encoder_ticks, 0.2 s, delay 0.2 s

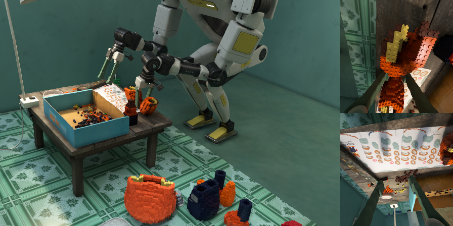R joints 52 6 -16 116 5 -94 11, 662 -230 390, 43 0 -91, 0 100 0, 76. L joints 57 -13 -23 94 13 -103 -77, 595 14 324, 0 -21 -98, 100 0 0, 24. Torso joints 9. Camera 1496 1226 1017, -61 -67 -43, -77 64 9
2644,2121,1871,3363,2108,975,2178,76,2698,1897,1782,3115,2192,877,1170,24,9

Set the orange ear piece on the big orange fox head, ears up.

2644,2121,1871,3363,2108,975,2178,76,2716,1899,1770,3158,2190,817,1189,21,9
